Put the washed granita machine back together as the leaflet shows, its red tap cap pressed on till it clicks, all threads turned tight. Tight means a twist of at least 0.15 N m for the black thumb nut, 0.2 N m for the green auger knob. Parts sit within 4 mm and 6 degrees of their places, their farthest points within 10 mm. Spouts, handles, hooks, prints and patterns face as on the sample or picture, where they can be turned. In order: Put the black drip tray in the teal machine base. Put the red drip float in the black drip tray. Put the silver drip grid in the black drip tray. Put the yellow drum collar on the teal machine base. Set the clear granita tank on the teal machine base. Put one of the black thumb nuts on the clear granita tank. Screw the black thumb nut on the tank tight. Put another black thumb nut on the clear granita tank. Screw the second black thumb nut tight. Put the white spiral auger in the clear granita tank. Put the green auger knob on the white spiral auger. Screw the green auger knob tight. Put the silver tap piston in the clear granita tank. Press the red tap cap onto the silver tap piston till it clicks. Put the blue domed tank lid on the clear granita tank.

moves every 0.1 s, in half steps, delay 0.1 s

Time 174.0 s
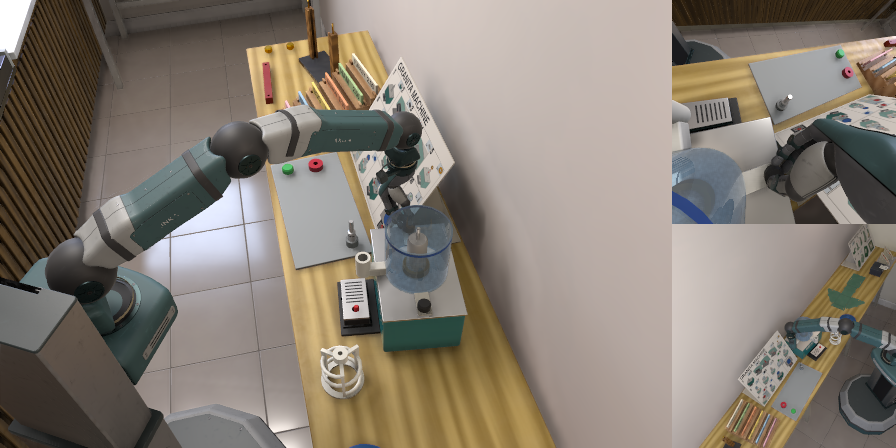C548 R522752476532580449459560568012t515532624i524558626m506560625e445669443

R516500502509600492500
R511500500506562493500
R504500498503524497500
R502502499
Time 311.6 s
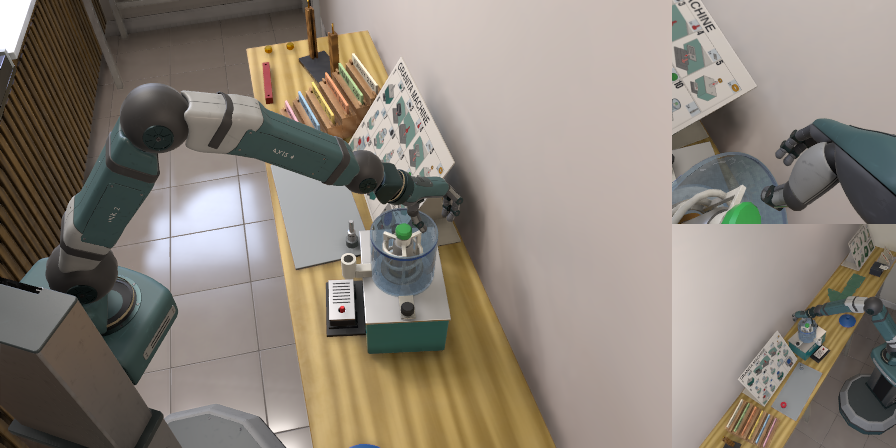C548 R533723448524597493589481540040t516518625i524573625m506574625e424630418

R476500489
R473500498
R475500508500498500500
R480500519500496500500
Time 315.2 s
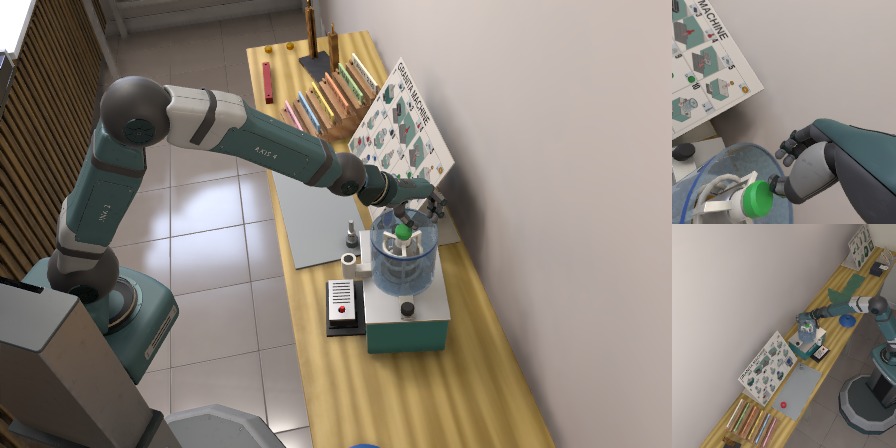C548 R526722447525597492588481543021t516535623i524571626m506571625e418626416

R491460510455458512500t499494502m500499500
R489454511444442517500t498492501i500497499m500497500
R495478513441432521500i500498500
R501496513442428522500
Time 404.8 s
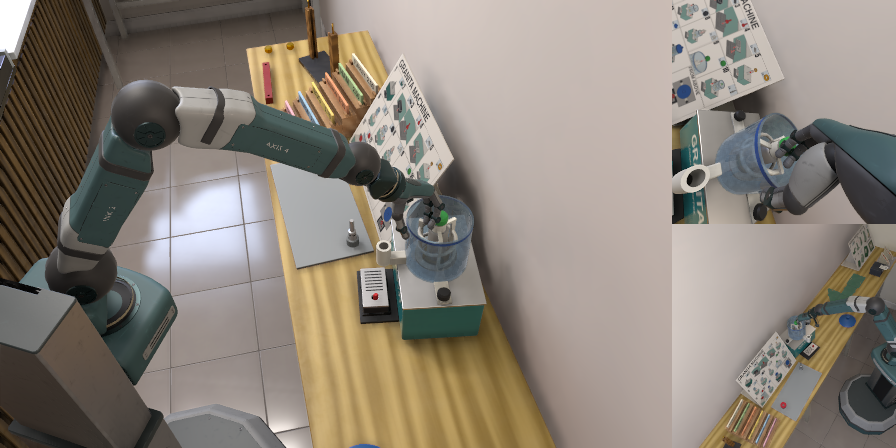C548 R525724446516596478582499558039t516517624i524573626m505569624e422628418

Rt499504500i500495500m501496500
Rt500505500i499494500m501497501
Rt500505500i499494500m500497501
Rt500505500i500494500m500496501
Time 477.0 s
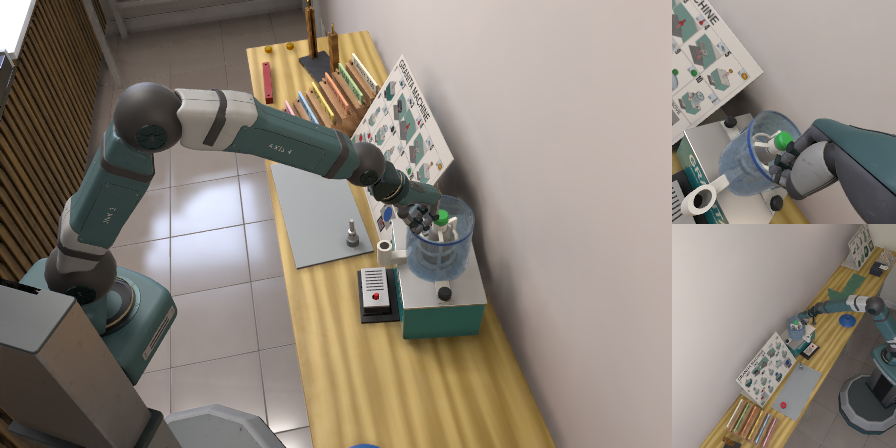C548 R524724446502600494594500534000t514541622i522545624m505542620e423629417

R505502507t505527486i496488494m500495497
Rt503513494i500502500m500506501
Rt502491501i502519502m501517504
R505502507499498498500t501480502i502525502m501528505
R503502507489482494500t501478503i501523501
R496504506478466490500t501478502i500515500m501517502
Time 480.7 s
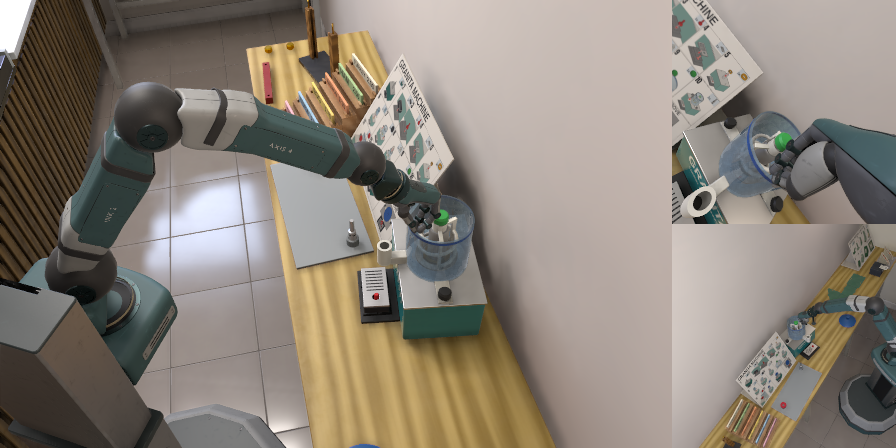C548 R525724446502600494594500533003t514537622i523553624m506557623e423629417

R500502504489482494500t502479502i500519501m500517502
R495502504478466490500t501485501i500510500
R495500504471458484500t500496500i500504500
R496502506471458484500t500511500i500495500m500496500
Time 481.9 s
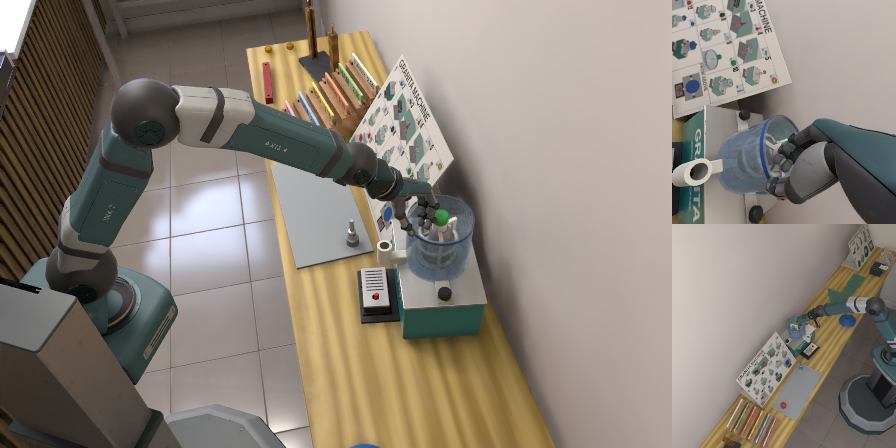C548 R525725447519595476579500562018t515529625i524562626m506561626e422628418

Ri500494500m500494500
R500500500501502502500i500494500m500494500
R502500499509512505500i500494500m500494500
R504500498515522511500t500503500i500497500m500499500
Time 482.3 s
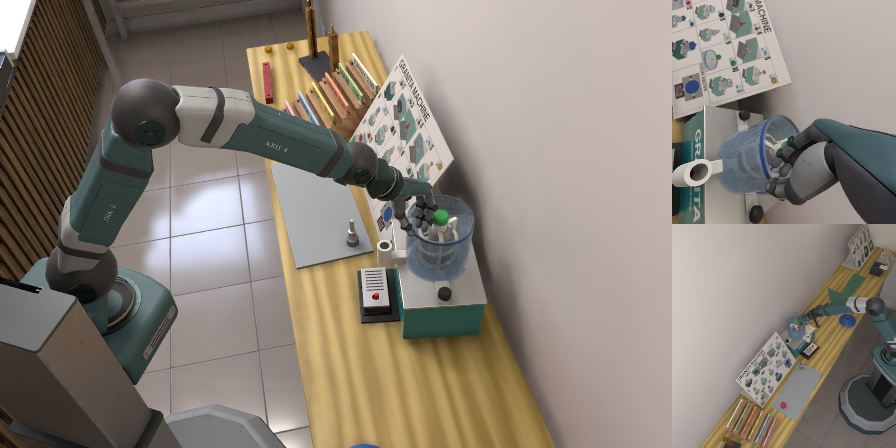C548 R525725447518596477580500561012t515528625i524555626m506554626e422628418

R504498498518528512500t501513497i499495498m500496497
R503498497520530511500t502526492i497490495m499490494
R503498497519530509500t504537484i496484492m499484490
R506498498518528507500t505537482i496486493m499486492
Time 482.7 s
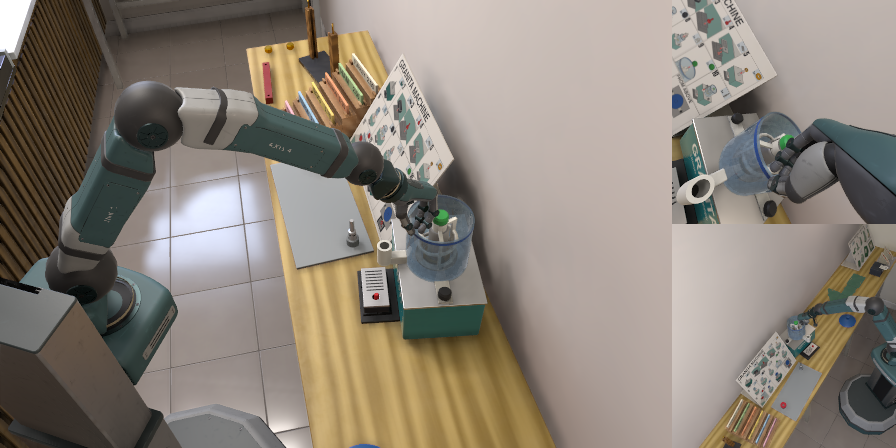C548 R524725446506599487590500543000t514533624i522547623m505547622e423629418

R507500501512518503500t506532485i499492497
Ri500492496m500490494
R505504502t506528486
R505504502500500500500t506529485i497493496
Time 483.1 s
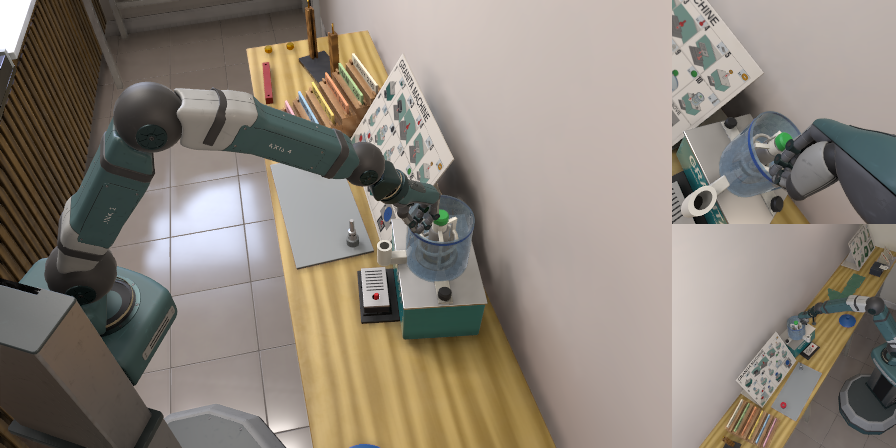C548 R524724446502600494594500534000t513540622i522543622m505545622e423629417

Ri498491495
hold
Ri498492495
Ri497493496
Rt506528486
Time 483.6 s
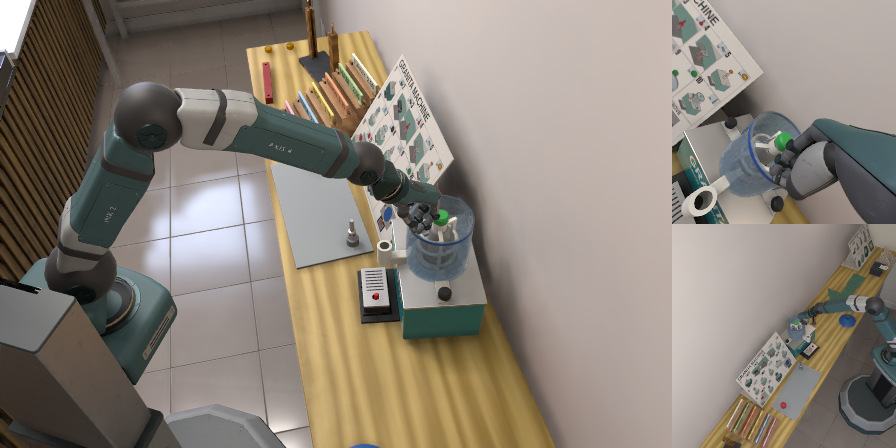C548 R524724446502600494594500534000t513540622i521543622m505545622e423629417

R505502502t505518491i500501499m500498497
Rt503497500i501516503m500515502
Rt502481502i501529504m501523503
R503502503499496498500t502478503m501520503
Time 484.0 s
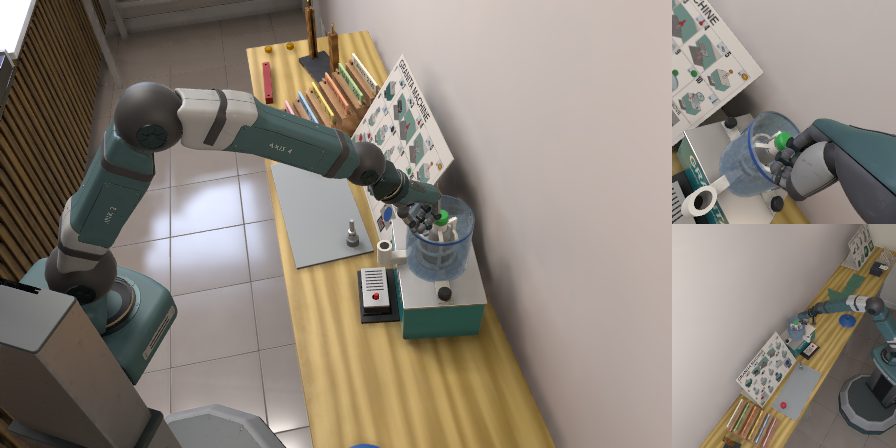C548 R525724446502600494594500534000t513539622i523551623m505552622e423629417

R500502504489482494500t502478502i500517501m502517502
R495502504478466490500t501483501i500507500m501509501
R495500504471456484500t500497500
R496502506471458484500t500511500i500496500m500497501
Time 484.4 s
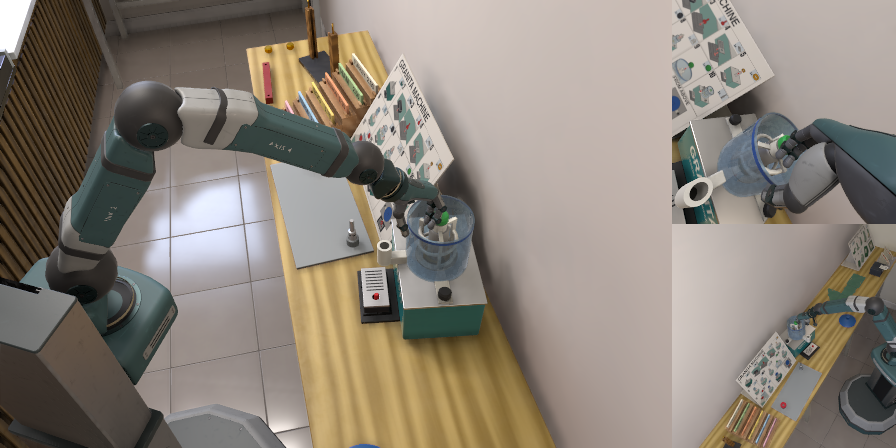C548 R525724447509598485588500548041t516515624i524573625m506570625e423629417

R498504505482472488500t500510500i500496500
Ri500496500m501496501
R499504503t500505500i500496500m501495500
Ri500496500m500495500
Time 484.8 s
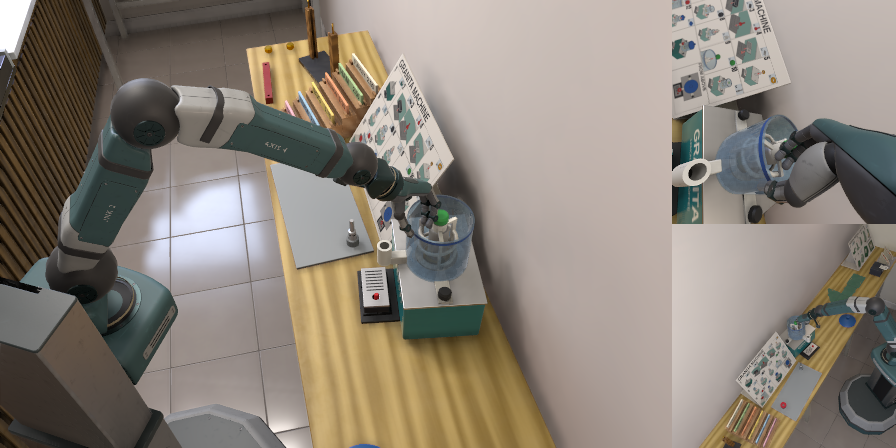C548 R525725447519595476579499561027t516525624i524569625m507565626e422628418

Rt500504500i500496500m500494500
Rt500505500i500496500m500495500
Rt499500500i500496500m500495500
Ri500496500m500494500
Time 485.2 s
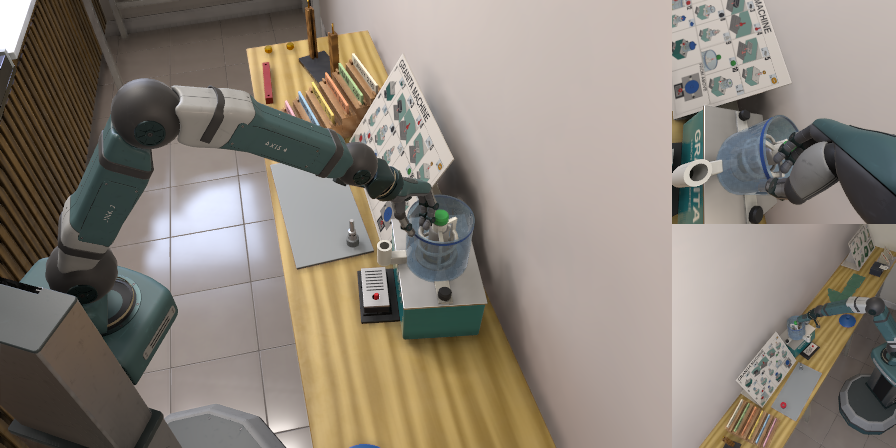C548 R525725447519595476579500561018t515529625i524563625m507559625e422628418

Rt500499500i500495500m500495500
R502500499501502502500i500495500m500494500
R501500497507512506500i500495500m500495500
R503500497515522511500i500495500
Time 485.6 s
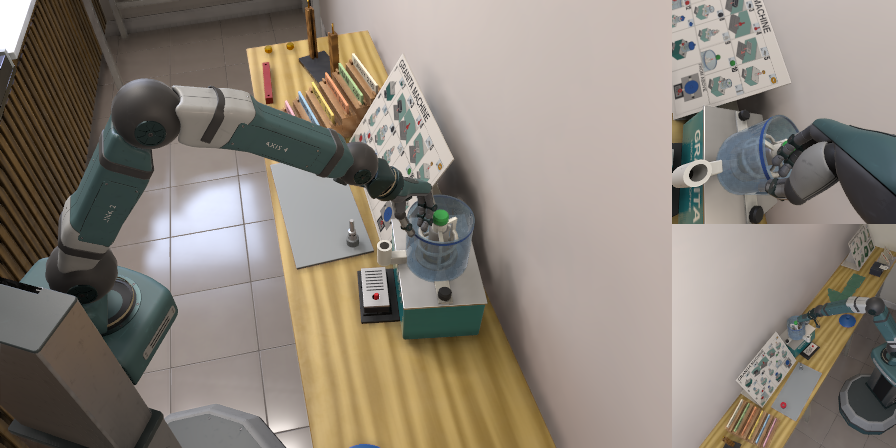C548 R525725447516596478581500559013t515527625i524558625m506552626e422628418

R504498498518528512500i500495500
R504498498520530511500i500495500
R503498497519530509500t500504499i500499499
R503500497518528507500t501514497i499496498m499494497
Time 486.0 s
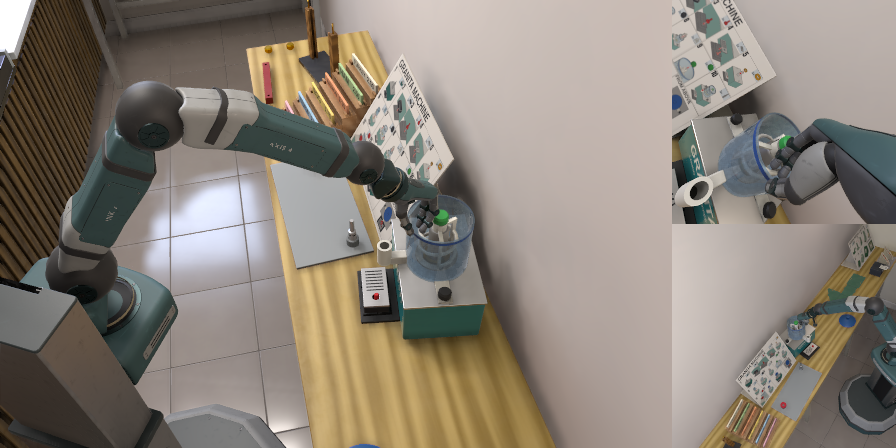C548 R525725447506599487590500543010t515527625i524553626m506550626e423629418

R501500497510518504500t502526492i498492496m499489494
Rt505537484i496486493m498484490
Rt505537482i497487493m498487491
R505502502500500500500t505530486i498491496m497488493
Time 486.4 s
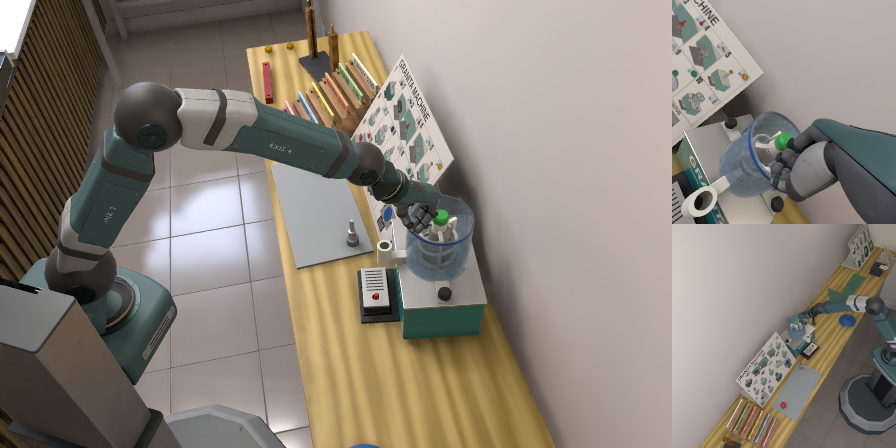C548 R524724447502600494594500534000t514538622i521546622m506545623e423629417

Rt505529486m498487492
Rt505529485
Rt505530485i497491496m498487492
Rt506531484i497491495m498486491
Rt505530485i497492495m498487491
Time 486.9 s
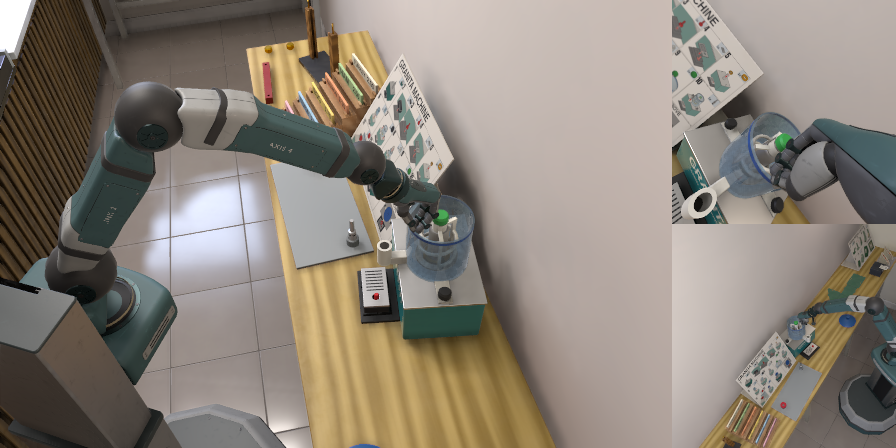C548 R525724447502600494594500534000t514538623i523543622m506544623e423629417

Rt504521491i498501499m499496496
Rt502500499i500517504m501515501
R502502499t501484502i502524504m501527502
R503502501497496499500t501479502i501525503m501526503
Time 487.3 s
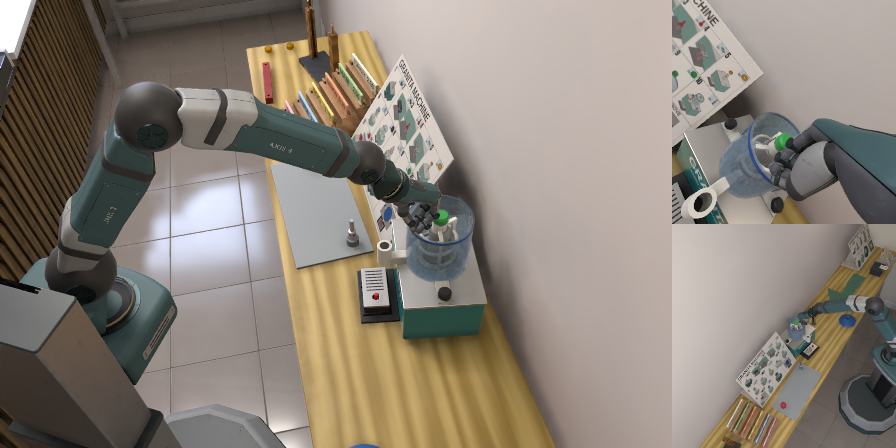C548 R525724447502600494594500534000t514538622i523551623m505550623e423629417

R501504502489482494500t501478502i500517501m501518502
R497504503478466490500t501484500
R495500504471456484500t500497500
R494502507471458484500t500511500i500495500m501496500
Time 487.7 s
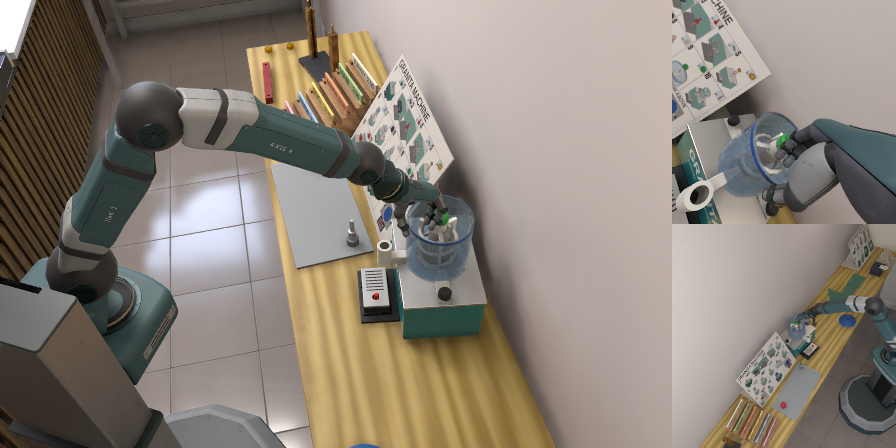C548 R525725446507599487590500544040t515517624i524572625m506571625e423629417

R497504508482472488500t500509500i500495500
R500504504491488495500t500507500i500495500m501496500
Rt500505500i500495500m500496500
Ri500495500m500496500
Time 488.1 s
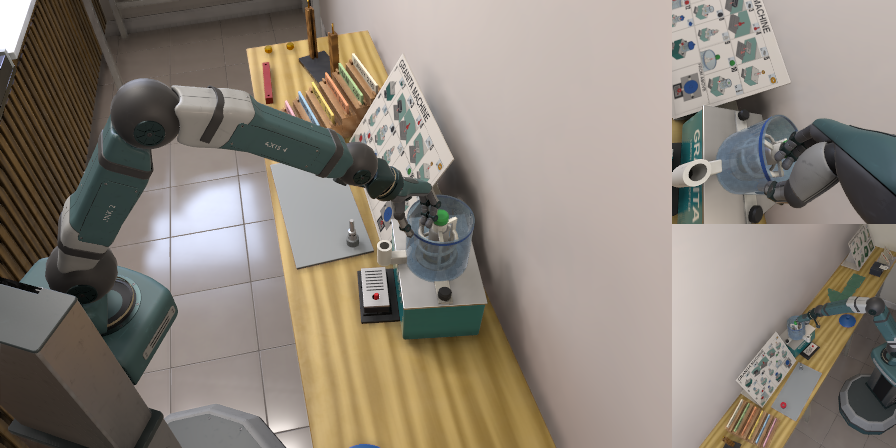C548 R525725447519595476579500561028t515524624i524568625m507566625e422628418

R499500503t500504500i500495500m500496500
Rt500504500i500495500m500496500
Rt500505500i500495500m500496501
R500500500t500499500i500495500m500496501
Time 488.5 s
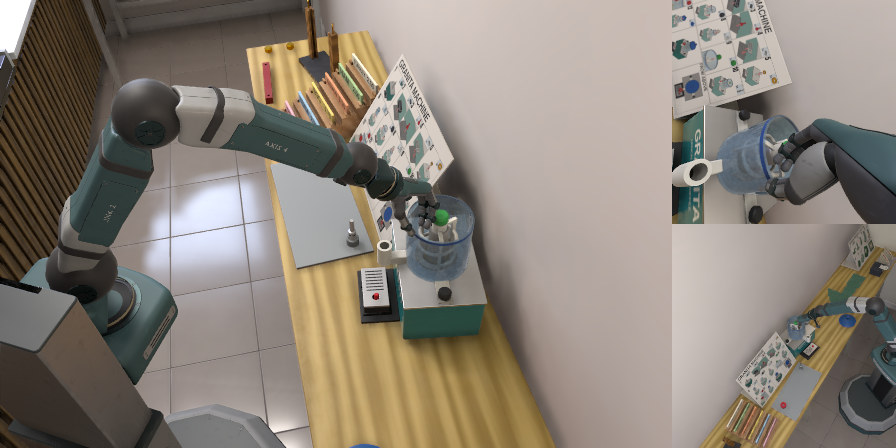C548 R525725447519595476579500562019t515528624i524562625m507561625e422628418

Rt500499500i500495500m500495500
R502500499501502502500i500495500m500494500
R502500499509512505500i500494500m500494500
R504500498515522511500i500494500m500495500
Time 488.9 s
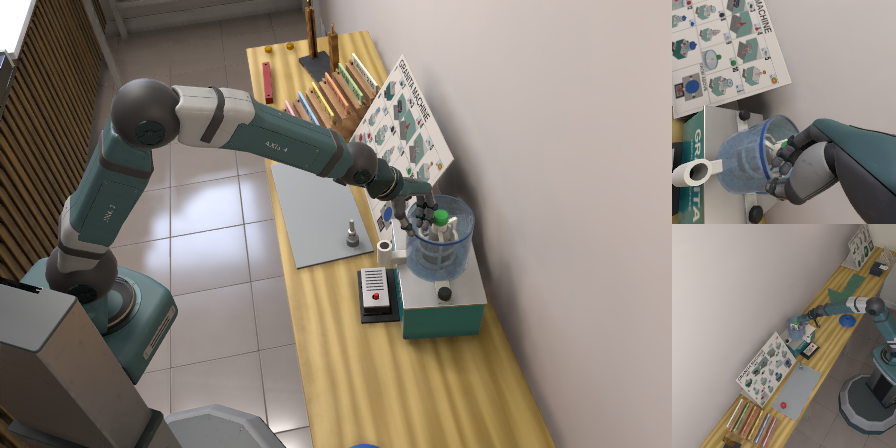C548 R525725447518595476579500561014t515528625i524556626m507556626e422628418

R504498498518528512500t500507499i500497499m500498499
R503498497520530511500t502520495i498493497m499493496
R503500497519530509500t503533488i497488494m498488493
R503500497518528507500t505539481i496485492m498485490
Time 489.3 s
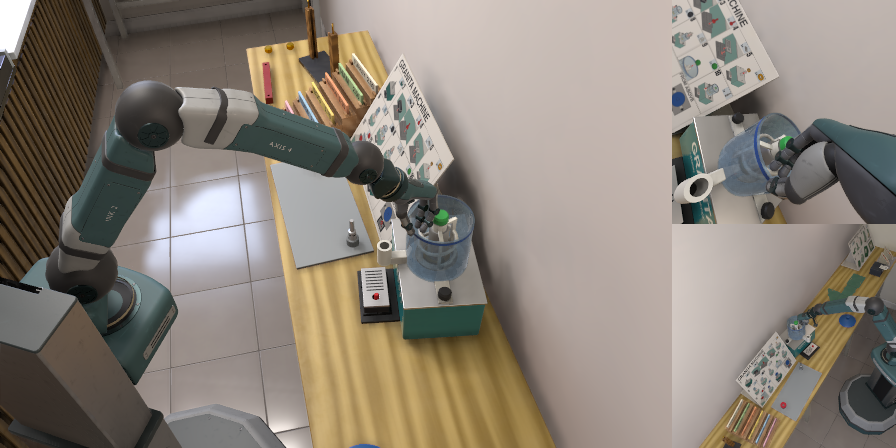C548 R524725447506599487590500543002t514532624i523549624m506549624e423629417

R507498501512518503500t506535482m500489493
Rt507530484m501488492
hold
Rm499488493
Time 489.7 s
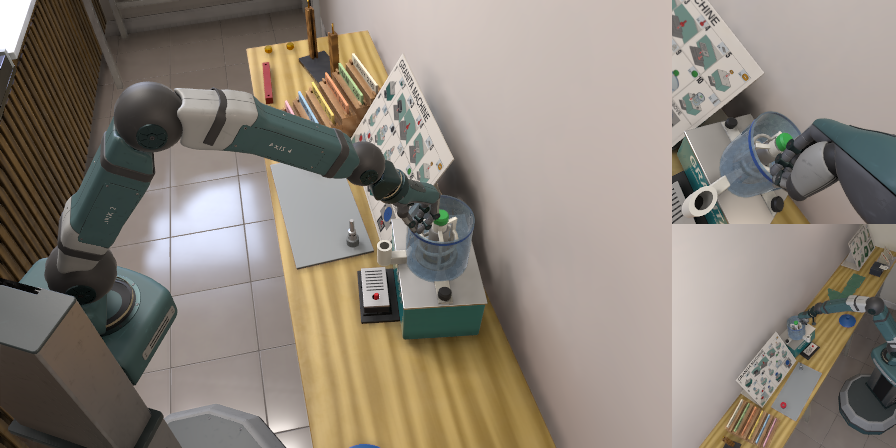C548 R524725446502600494594500534000t513540622i521544622m505547622e423629417

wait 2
Rt506526487i498494497m499492494
Rt504509496i501508501m500506499
Rt503488501i503521503m501517502
R503500503497498499500t502481503i503525504m501521503
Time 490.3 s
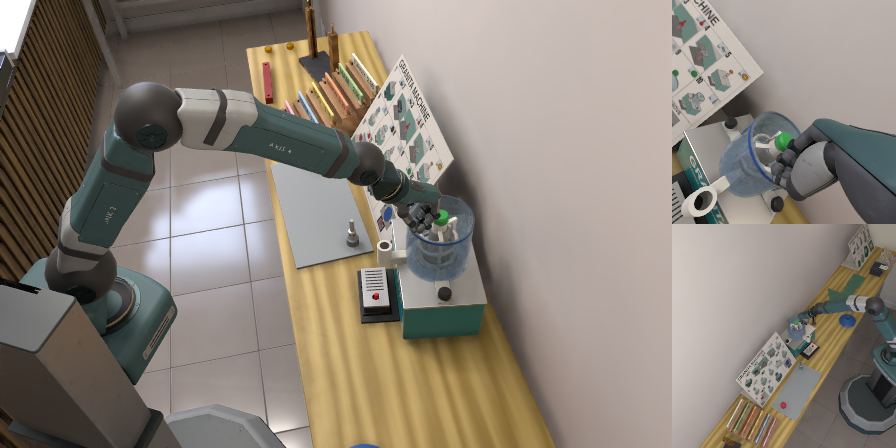C548 R524725446502600494594500534000t513540622i521548622m505549622e423629417

R502502504489482494500t503478502i502520502m501521503
R497504503478466490500t502479502i500512501m500514501
R495500504471456484500t501491501
R496500506471458484500t500509501i500495500m500497501
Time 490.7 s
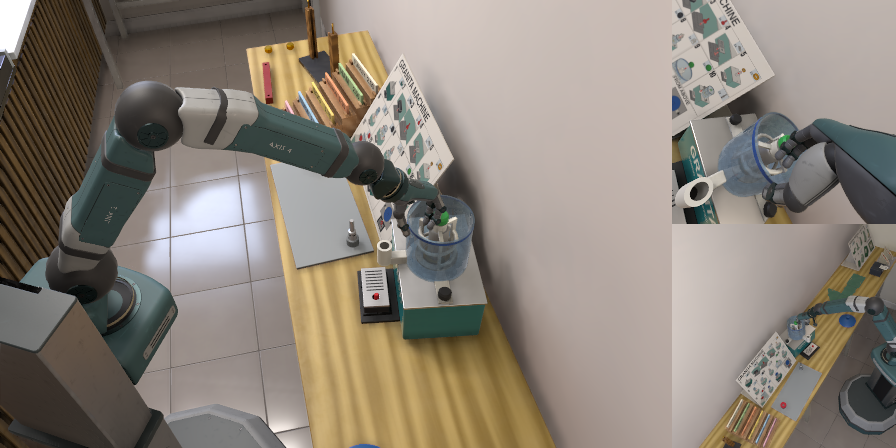C548 R525725447509598484588500548038t516517624i524571625m506569624e423629417

R498504505482472488500t499511500i500495500m500497501
Ri500494500
R499504503t500508499i500495500m500496500
Rt500505500i500495500m500496500
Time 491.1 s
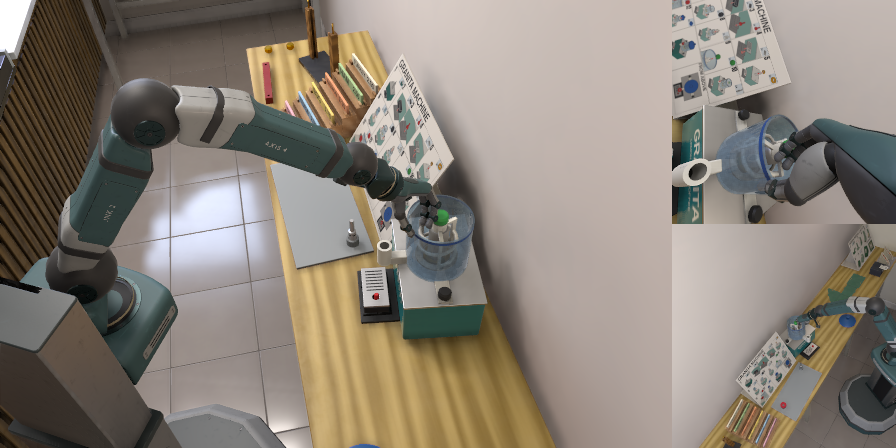C548 R525725447519595476579500561025t515526624i524567626m506566625e422628418

Ri500494500m500496500
Rt500499500i500494500m500495500
Ri500494500m500496500
Ri500494500m501495500
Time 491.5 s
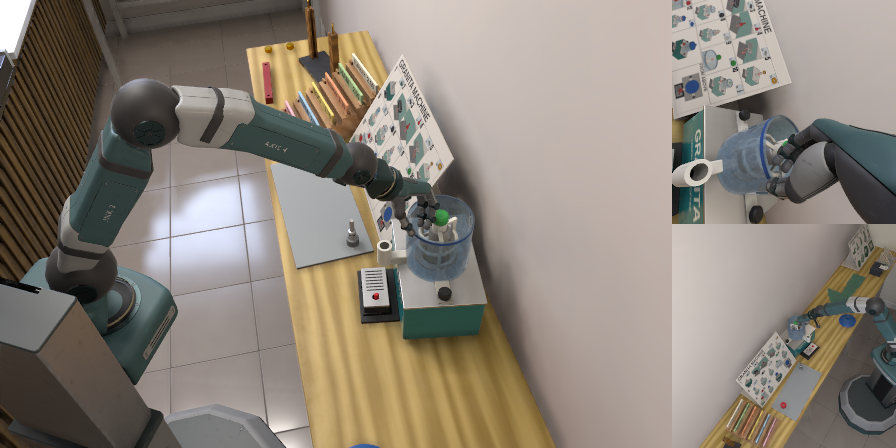C548 R525725447519595476579500561017t515528625i524560626m506561625e422628418

Rt500499500i500494500m500495500
R500500500501502502500i500494500m500495500
R502498499507512506500i500495500m500495500
R503498497515522509500m500495500
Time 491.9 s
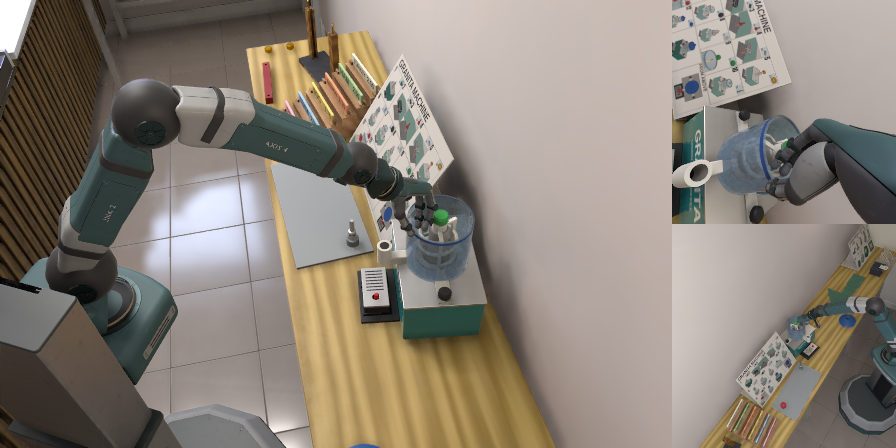C548 R525725447518596477580500560012t515527625i524553626m506555625e422628418

R505498496518528512500t501508499i499496499m500498499
R503498497520530511500t502520494i498491496m499494496
R503500497519530509500t500505500i500500499m500499500
R504500498518528507500t502514496i499494498m500495498
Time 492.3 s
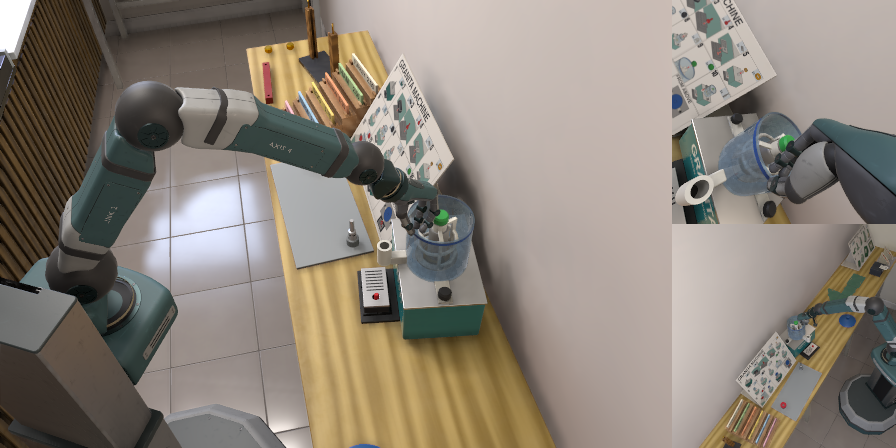C548 R524725447506599487590500543001t514532624i523546624m506550623e423629418

R504500500512518503500t503517494i498495498m500494498
Rt503519494i498492497m499493497
Ri498494497
R505500502500500500500t503512497i501501501m500498500
